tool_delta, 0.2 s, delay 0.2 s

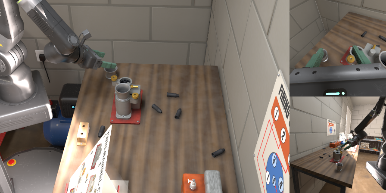R -146 860 1179, 70 53 48, 57 0 -82, 78. Base. Camera 1028, 0 67 75, 100 0 0

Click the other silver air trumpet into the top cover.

R493436536525500485500 B500500500
